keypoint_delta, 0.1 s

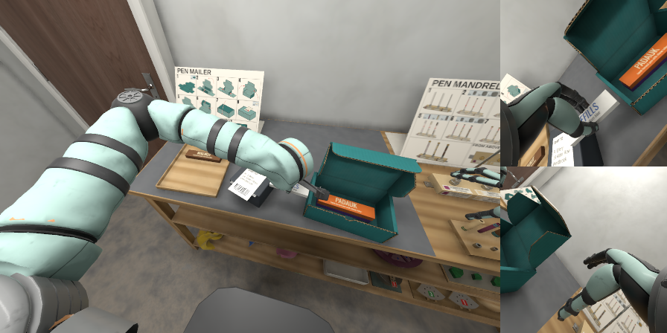R 486 349 211, -11 81 57, -16 -58 80, 81, tips 13 -10 103, 18 89 104, 4 89 106. L 102 391 282, -1 100 0, -39 -1 -92, 27, tips 12 -18 105, 17 -57 105, 4 -57 105. Base. Camera 1353, -3 74 67, 100 4 0

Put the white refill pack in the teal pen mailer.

R500500500t500500500i500499500m500501500 L546504469507499515495499488t501485497i499508498m500506498 B500500500
